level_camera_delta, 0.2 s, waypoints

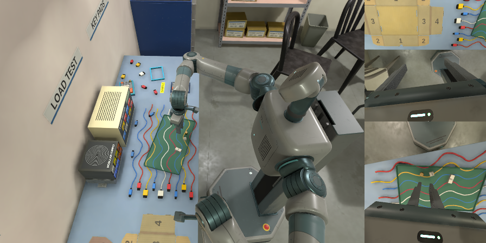R -27 1057 707, 0 100 0, -36 0 -93, 26. L 68 846 147, 0 100 0, -10 0 100, 128. Base. Camera 1119, -1 81 58, 100 1 0

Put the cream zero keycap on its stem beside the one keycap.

R490509404500511500500 L500500499500500500500 B501500500
